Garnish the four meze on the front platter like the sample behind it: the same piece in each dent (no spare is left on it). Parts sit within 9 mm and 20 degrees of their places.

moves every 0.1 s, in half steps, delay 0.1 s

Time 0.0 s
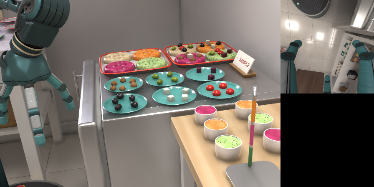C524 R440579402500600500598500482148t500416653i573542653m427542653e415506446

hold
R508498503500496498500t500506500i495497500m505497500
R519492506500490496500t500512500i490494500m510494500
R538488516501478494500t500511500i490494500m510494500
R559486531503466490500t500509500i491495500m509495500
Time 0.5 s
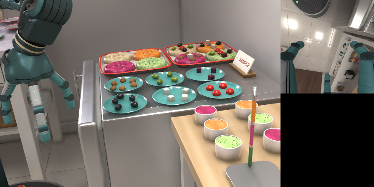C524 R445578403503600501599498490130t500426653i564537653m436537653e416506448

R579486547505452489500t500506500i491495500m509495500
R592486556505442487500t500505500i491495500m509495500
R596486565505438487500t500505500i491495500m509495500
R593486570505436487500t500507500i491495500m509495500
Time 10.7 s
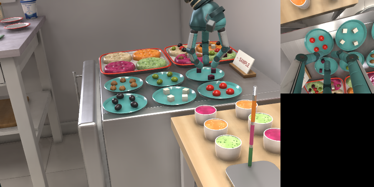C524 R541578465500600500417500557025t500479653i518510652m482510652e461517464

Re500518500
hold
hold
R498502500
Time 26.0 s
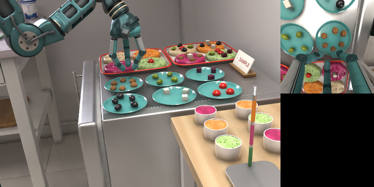C524 R485583491499600500408499540025t500479653i518510653m482510652e417550466

R505508483
R503502494500498498500
R500500500
hold
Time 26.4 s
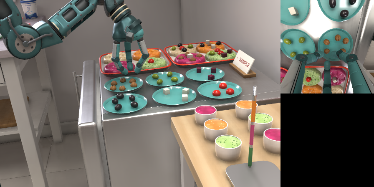C524 R486584488500600500407500537025t500479653i518510653m482510652e416551465

hold
hold
R502520498500508500500
R503536496500514500500
R502536498500512500500
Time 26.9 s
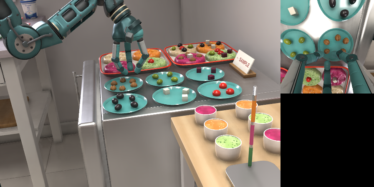C524 R486587488500600500409500541025t500479653i518510653m482510652e415551464

R502524498
R501512494
R500504490
R499502496
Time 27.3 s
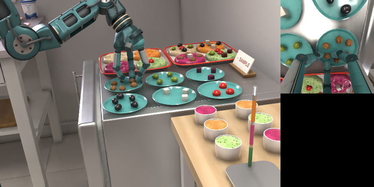C524 R486592487500600500410500544025t500479653i518510653m482510652e415551464

R499506504
R501508506
R501506504
hold
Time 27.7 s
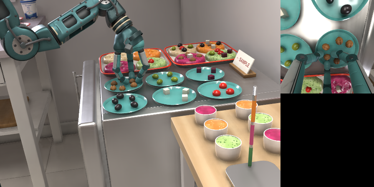C524 R486593488500600500410500544025t500479653i518510652m482510652e415551464

hold
Rt500503500i498499500m502499500
Rt500505500i496498500m504498500
Rt500505500
Rt500505500i496498500m504498500
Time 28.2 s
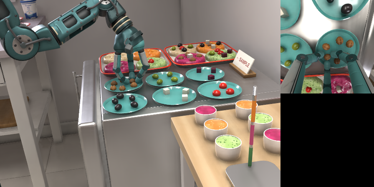C524 R486593488501600500410501544019t500483653i516509652m484509652e415551464

Rt500505500i496498500m504498500
Rt500502499i498499499m502499499
R500502500t500503498i496497497m504497497
R500490500
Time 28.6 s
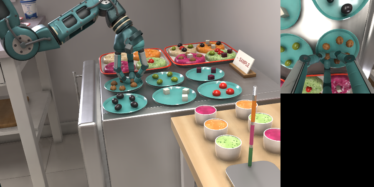C524 R486592488501600500410501544016t500485653i514508653m486508653e415551464

R498474500500498502500i496498498m504498498
R497462506500494500500
R496460511500488500500
R490466518500480500500
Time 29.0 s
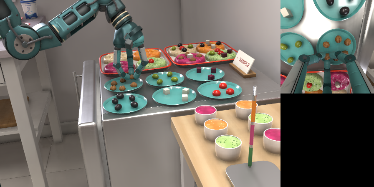C524 R486587489500600500409500541015t500485652i514508652m486508652e416551465

R487476526500472500500
R484486531500466500500
R483492535500464500500
R482496537500462500500
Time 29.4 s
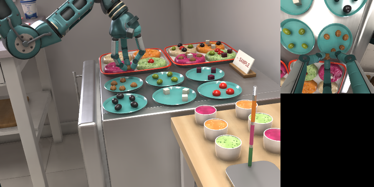C524 R483582494500600500402500521015t500485652i514508652m486508652e414551466

R485500536500462502500
R485500536502462502500
R485500536502462500500
R483500535500464500500
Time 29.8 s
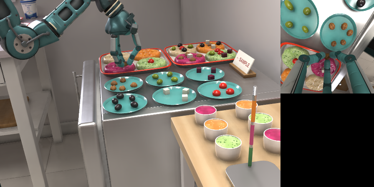C524 R480582502500600500400500493015t500485652i514508652m486508652e413551466

R483500535500464500500
R483502533502466500500
R486502528502468500500
R490502520500476500500
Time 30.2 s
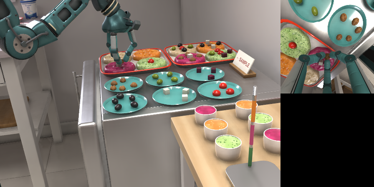C524 R476582509500600500405500468015t500485652i514508652m486508652e412552467

R493502513500486500500
R496502507
R500500502502498500500
R500500500
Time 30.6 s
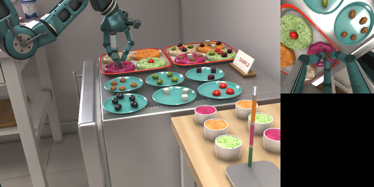C524 R475583512500600500409500459015t500485652i514508652m486508652e412552467

hold
R500502498
R500514498
R500528498
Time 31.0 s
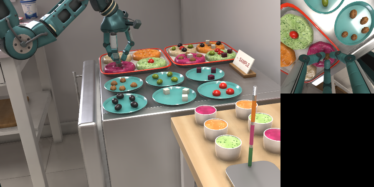C524 R475583512500600500409500459015t500485652i514508652m486508652e411552466

R500528498
R500518500
R502508500
hold
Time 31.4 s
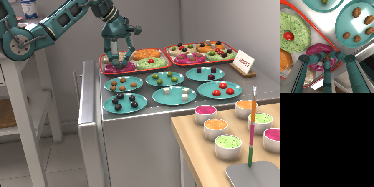C524 R475588512500600500409500459015t500485652i514508652m486508652e410552465

R500500500
hold
Rt500502499i497499499m503499499
R500502500t500501500i499500500m501500500
Rt500499500i501500500m499500500
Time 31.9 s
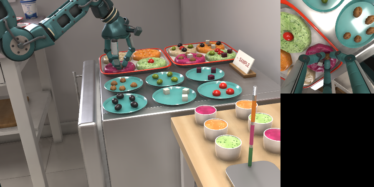C524 R475588512500600500409500459016t500485653i514508652m486508652e410552465

Rt500499500i501501500m499501500
R500498500t500498500i502501500m498501500
R500484500t500497500i502501500m498501500
R500470498t500496500i502501500m498501500
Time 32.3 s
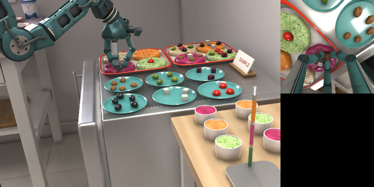C524 R475587512500600500409500459020t500482653i516509652m484509652e410552466

R502472492498506500500
R501482484498512500500i501501500m499501500
R503490472500520500500
R504494458500528500500
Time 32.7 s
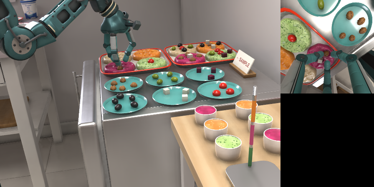C524 R475583508500600500406500467024t500480653i517510652m483510652e411552466

R506496450500532500500
R506496448500534500500
R506498446500536500500
R505500446500538500500
